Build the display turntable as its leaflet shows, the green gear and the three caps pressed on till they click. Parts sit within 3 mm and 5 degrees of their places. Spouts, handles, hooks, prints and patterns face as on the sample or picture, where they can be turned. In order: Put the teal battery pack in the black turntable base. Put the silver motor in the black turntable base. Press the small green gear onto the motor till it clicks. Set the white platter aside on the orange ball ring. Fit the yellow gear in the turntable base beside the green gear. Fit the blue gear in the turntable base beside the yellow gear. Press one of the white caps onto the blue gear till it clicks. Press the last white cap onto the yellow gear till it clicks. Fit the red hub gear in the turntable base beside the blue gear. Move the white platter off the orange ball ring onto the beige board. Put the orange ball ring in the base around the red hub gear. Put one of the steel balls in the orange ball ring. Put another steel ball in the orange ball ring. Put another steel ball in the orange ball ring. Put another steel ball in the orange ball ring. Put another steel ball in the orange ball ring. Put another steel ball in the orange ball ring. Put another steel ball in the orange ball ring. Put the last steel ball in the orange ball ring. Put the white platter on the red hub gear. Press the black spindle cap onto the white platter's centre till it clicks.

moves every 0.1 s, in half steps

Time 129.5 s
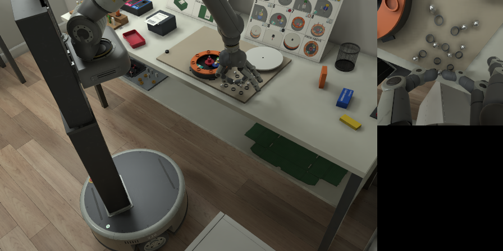C546 R524734543505600499596494473008t500483658i530606671m500514660r470605671e470583523

R469478598500498506500i500492505r500492504
R468492605503500506500i500493504r500491504e496498551
R469500601503500506500e499504545
R474502588501500504500e500508544
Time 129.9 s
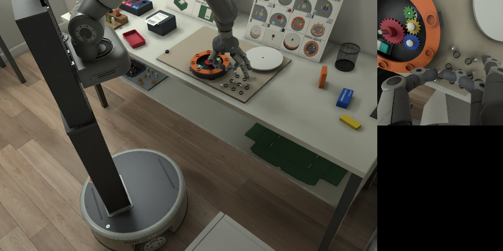C546 R517733565501600500596499473008t500483658i530599675m500514660r470596675e468582534

R478506567501500504500
R485508545
R492510521
R500508506
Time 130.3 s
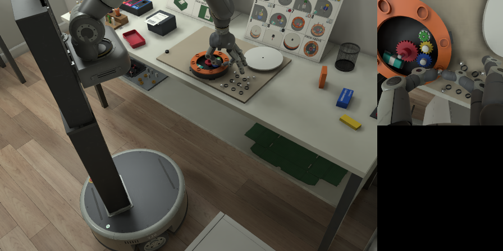C546 R514734573500600500596500473008t500483658i530598675m500514660r470595675e468584540

R500506500
R499506499
hold
R500502500
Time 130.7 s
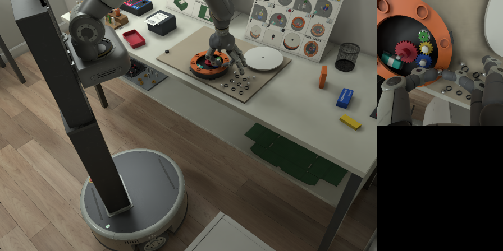C546 R514735573500600500596500473008t500483658i530598675m500514660r470595675e469584540

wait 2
Rt500504497i500499500m500493496r500499501
Rt500501499m500497499r500500501
Rt500499500i500501500m500501500r500501500
Rt500498500i500501500m500502500r500500499
Rt500496500m500504500
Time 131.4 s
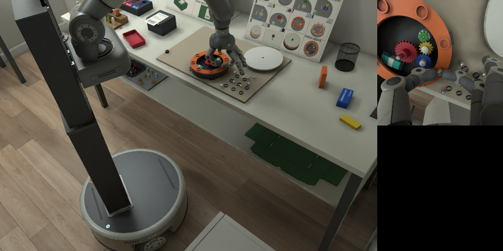C546 R514735573500600500596500473009t500482658i530599675m500514660r470595676e469585540

Rt500495500m500505500
Rt500497500i500512492r500515493
Ri500519488r500518491
Ri500520487r500522486
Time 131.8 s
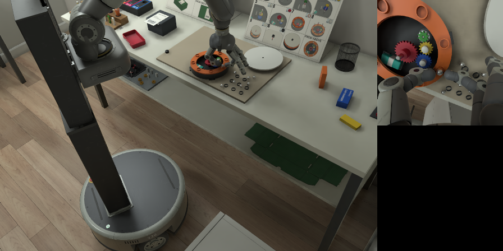C546 R514735573500600500596500473017t500479658i530608670m500519660r470606670e469585540

Ri500515489r500515489
R500498500i500508493r500512491
R500492500i500505496r500506495
R499484496i500505496r500504497
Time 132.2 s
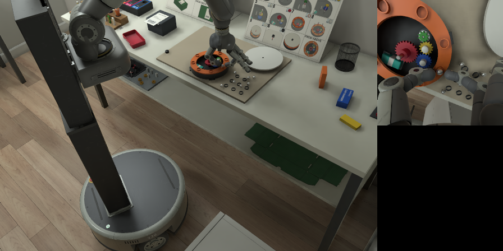C546 R514735573500600500596500473018t500478658i530620661m500519660r470623659e469584540

R498478483499508499500
R497478465500516497500
R494492442499526496500
R492510422497534494500i500502498
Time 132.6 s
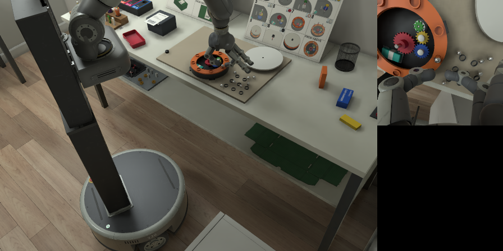C546 R513731565502600499592498462018t500478658i530623658m500519660r470625657e466579537

R491528421497536494500
R492534428496534496500
R493528446497524497500
R497518467497514497500
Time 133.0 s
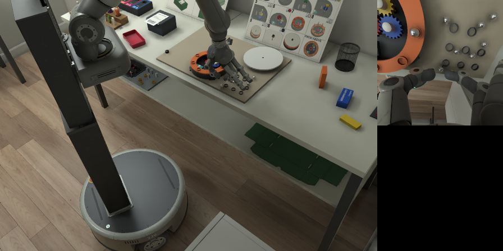C546 R512737550505600497581494441018t500478658i530623659m500519660r470624657e466580536

R499508484499506499500
hold
hold
R499510499
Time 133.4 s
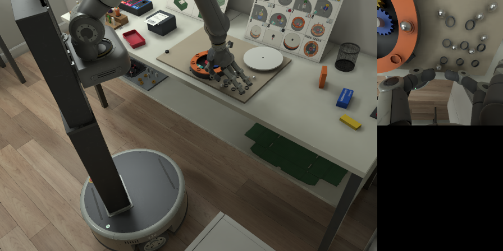C546 R511738548505600496579493439018t500478658i530623659m500519660r470624657e467581537

R497520497
R499524496
R500522497
R499518499
